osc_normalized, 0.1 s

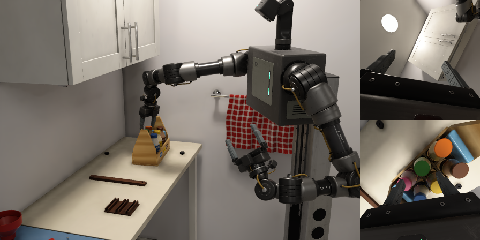R 552 -581 184, 14 -18 -97, -79 -61 0, 74. L 303 239 378, 26 -59 77, 56 -55 -62, 110. Base. Camera 763 1513 824, -18 -94 -28, -98 19 -1

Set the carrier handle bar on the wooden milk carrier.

[0.000, 0.000, 0.000, 0.000, 0.000, 0.000, -0.34, 0.000, 0.000, 0.000, 0.000, 0.000, 0.000, -1.00, 0.042, 0.000, 0.033]
